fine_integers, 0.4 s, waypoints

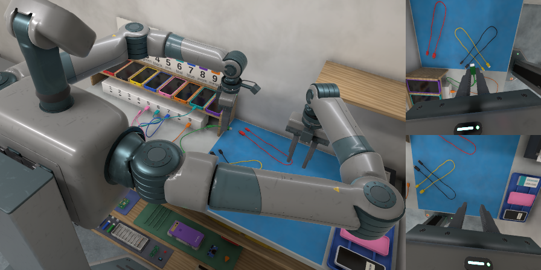R 499 -490 1097, 0 0 -100, -1 -100 0, 40. L 557 -203 1073, 0 0 -100, -98 -20 -1, 15. Base. Camera -280 -501 1839, 66 31 -68, 47 -88 6
49934,-48951,109747,31387,-90,-38,3981,55674,-20299,107252,-24324,19791,-19,1484,0,0,0

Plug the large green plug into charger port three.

49923,-48977,109738,31381,-92,-25,3981,54755,-20341,112782,-25369,18482,41,797,12,0,-1
